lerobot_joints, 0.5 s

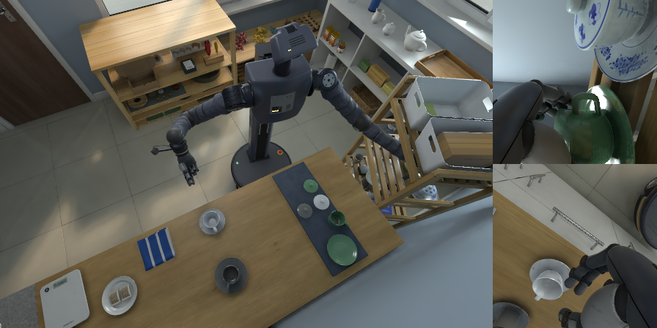R joints -28 44 65 126 -104 98 -13, 357 -513 203, 94 14 -32, -32 -5 -95, 24, tips 15 28 124, 24 67 126, 6 66 126, -10 41 66, -22 39 59. L joints 40 38 4 40 -24 -59 19, 521 752 3, -39 48 -79, -69 -71 -9, 91, tips 14 6 124, 21 -100 126, 4 -100 126, -13 -100 122, -27 -96 106. Torso joints 718. Base. Camera 822 -390 1201, -43 13 -89, 27 96 1
{"right_j1.pos": -28.4, "right_j2.pos": 44.5, "right_j3.pos": 64.7, "right_j4.pos": 126.3, "right_j5.pos": -103.9, "right_j6.pos": 97.9, "right_j7.pos": -12.7, "right_grip.pos": 25, "right_thumb_x.pos": 14.8, "right_thumb_y.pos": 27.5, "right_thumb_z.pos": 124.4, "right_index_x.pos": 24.0, "right_index_y.pos": 66.8, "right_index_z.pos": 125.6, "right_middle_x.pos": 6.4, "right_middle_y.pos": 66.0, "right_middle_z.pos": 125.7, "right_ring_x.pos": -9.7, "right_ring_y.pos": 40.6, "right_ring_z.pos": 65.7, "right_little_x.pos": -21.5, "right_little_y.pos": 39.4, "right_little_z.pos": 59.3, "left_j1.pos": 40.2, "left_j2.pos": 37.9, "left_j3.pos": 4.1, "left_j4.pos": 40.1, "left_j5.pos": -24.1, "left_j6.pos": -59.1, "left_j7.pos": 18.7, "left_grip.pos": 95, "left_thumb_x.pos": 14.5, "left_thumb_y.pos": 6.1, "left_thumb_z.pos": 124.4, "left_index_x.pos": 21.2, "left_index_y.pos": -99.6, "left_index_z.pos": 125.8, "left_middle_x.pos": 3.6, "left_middle_y.pos": -99.7, "left_middle_z.pos": 125.6, "left_ring_x.pos": -12.8, "left_ring_y.pos": -100.1, "left_ring_z.pos": 121.8, "left_little_x.pos": -26.8, "left_little_y.pos": -96.3, "left_little_z.pos": 106.3, "t1.pos": 717.9, "forward.pos": 0.0, "left.pos": 0.0, "turn_left.pos": 0.0}

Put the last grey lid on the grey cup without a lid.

{"right_j1.pos": -28.4, "right_j2.pos": 44.5, "right_j3.pos": 64.7, "right_j4.pos": 126.3, "right_j5.pos": -103.8, "right_j6.pos": 98.0, "right_j7.pos": -12.8, "right_grip.pos": 25, "right_thumb_x.pos": 14.8, "right_thumb_y.pos": 27.9, "right_thumb_z.pos": 123.9, "right_index_x.pos": 24.0, "right_index_y.pos": 67.2, "right_index_z.pos": 125.2, "right_middle_x.pos": 6.4, "right_middle_y.pos": 66.0, "right_middle_z.pos": 125.7, "right_ring_x.pos": -9.8, "right_ring_y.pos": 40.6, "right_ring_z.pos": 65.8, "right_little_x.pos": -21.2, "right_little_y.pos": 39.3, "right_little_z.pos": 58.7, "left_j1.pos": 34.1, "left_j2.pos": 35.1, "left_j3.pos": 3.5, "left_j4.pos": 53.1, "left_j5.pos": -29.2, "left_j6.pos": -63.4, "left_j7.pos": 26.4, "left_grip.pos": 95, "left_thumb_x.pos": 14.6, "left_thumb_y.pos": 6.4, "left_thumb_z.pos": 124.4, "left_index_x.pos": 21.1, "left_index_y.pos": -99.5, "left_index_z.pos": 125.8, "left_middle_x.pos": 3.6, "left_middle_y.pos": -100.0, "left_middle_z.pos": 125.6, "left_ring_x.pos": -12.7, "left_ring_y.pos": -100.3, "left_ring_z.pos": 121.7, "left_little_x.pos": -27.6, "left_little_y.pos": -99.6, "left_little_z.pos": 104.3, "t1.pos": 717.9, "forward.pos": -0.1, "left.pos": 0.0, "turn_left.pos": 0.0}
